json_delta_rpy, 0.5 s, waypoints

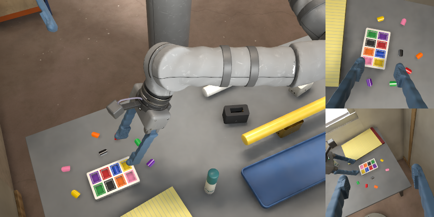R 497 -116 326, 57 48 -67, 54 -83 -13, 124. L 535 132 98, 33 -28 -90, -65 -76 0, 60. Camera 850 371 802, -52 -24 -82, -41 91 -1

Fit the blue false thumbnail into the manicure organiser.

{"right": {"position": {"x": 0.2, "y": 0.0, "z": -0.1}, "rotation": {"roll": -0.1, "pitch": 0.0, "yaw": -0.1}}, "left": {"position": {"x": -4.9, "y": 3.4, "z": 8.4}, "rotation": {"roll": -1.7, "pitch": -2.0, "yaw": 0.0}}}
